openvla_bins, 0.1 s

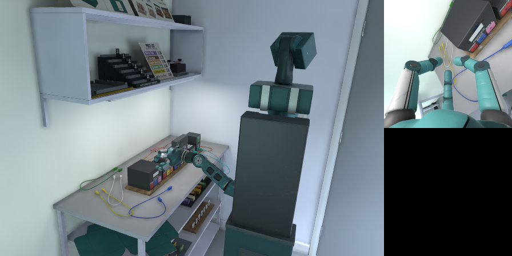R -172 187 1459, -78 38 49, 46 89 4, 27, tips 0 -22 153, 19 11 152, -18 11 152. Base. Camera 1671, 4 -95 -30

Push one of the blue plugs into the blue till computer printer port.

128 133 129 128 128 128 46 128 128 128 128 128 128 128 128 128 128 128 128
